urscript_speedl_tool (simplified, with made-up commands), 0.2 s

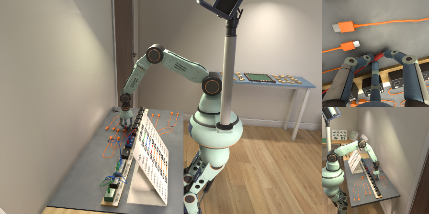R -213 827 1486, -2 99 16, 72 -10 69, 21, tips 0 -12 146, 27 16 146, -10 6 146. Base. Camera 843, 2 41 91, 100 -4 0

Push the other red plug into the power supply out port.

speedl(in_tool([0.001, -0.002, 0.002, 0.06, -0.11, 0.00]), a=5)
rq_move(218)
set_thumb([0.000, -0.007, 0.001])
set_index([-0.002, -0.007, 0.000])
set_middle([0.000, 0.000, 0.000])
set_base([0.000, 0.000, 0.00])
